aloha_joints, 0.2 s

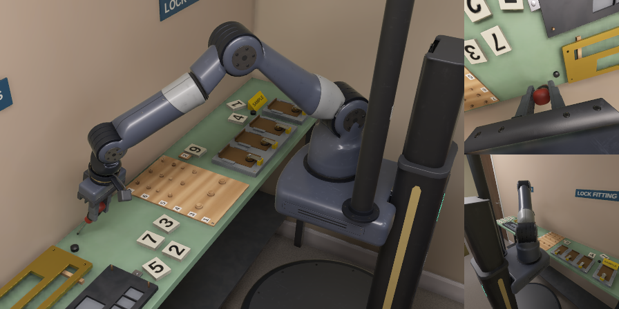R joints -51 59 56 -14 57 -119, 491 454 114, 25 -2 -97, 6 100 -1, 27. Torso joints 473. Base. Camera -260 1253 1008, 37 -74 -57, -89 -46 2
[-0.885, 1.038, 0.970, -0.252, 0.999, -2.071, 0.25, 0.473, 0.000, 0.000, 0.000]

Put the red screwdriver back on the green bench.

[-0.877, 1.064, 0.955, -0.141, 1.044, -2.138, 0.23, 0.473, 0.000, 0.000, 0.000]
